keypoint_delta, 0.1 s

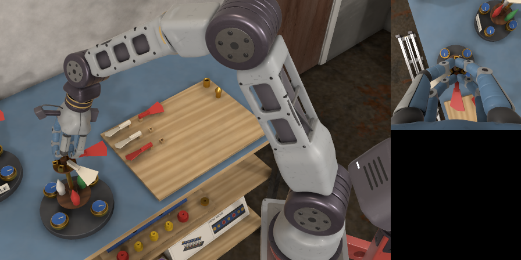R -314 872 750, -35 92 -15, -40 -1 91, 0, tips 19 -7 146, 18 5 147, -18 8 147, -18 -4 145. Camera 1906, 0 73 69, 100 0 0

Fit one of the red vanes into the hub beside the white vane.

R500496501501500498501500498t500496499i500504499m500502499r500494501
